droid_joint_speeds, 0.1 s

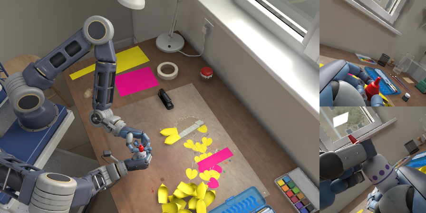R joints 12 73 34 118 -39 -79 55, 686 147 858, 19 98 1, 97 -19 14, 0, tips 11 47 94, 17 31 64, 5 29 62, -7 24 57. L joints 50 59 46 142 155 71 -136, 679 92 916, 60 -78 -18, -79 -61 -2, 0, tips 13 -27 88, 15 -52 95, 3 -27 58, -8 -35 48. Torso joints 485. Camera 887 -334 1794, -19 58 -79, 95 31 0

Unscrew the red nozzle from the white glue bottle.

[-0.01, -0.02, 0.03, 0.07, 0.16, -0.05, -0.10, 1.00, 0.000, 0.000, 0.000, 0.000, 0.000, 0.000, 0.000, 0.000, 0.000, 0.000, 0.000, 0.000, -0.05, 0.05, 0.02, 0.01, 0.10, 0.13, -0.02, 1.00, 0.000, 0.000, 0.000, 0.000, 0.000, 0.000, 0.010, -0.009, 0.005, 0.000, 0.000, 0.000, 0.000]
